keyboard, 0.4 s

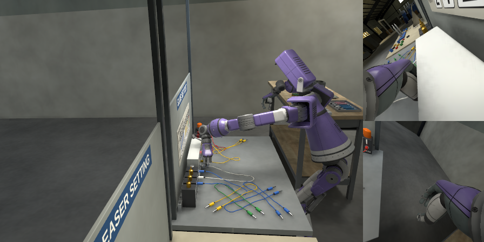R 681 674 2250, 0 100 0, -67 0 74, 26, tips 15 26 124, 24 67 125, 6 67 125, -10 40 66. L 110 840 1593, -3 100 0, -7 0 100, 9, tips 15 -35 124, 24 -58 125, 6 -59 125, -10 -43 56. Base. Camera 899, -2 32 95, 100 5 0

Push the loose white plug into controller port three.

L> a2 r1 x9 thumb 1 -13 -7 index -2 6 -4 middle -1 7 -4 ring 0 -1 0
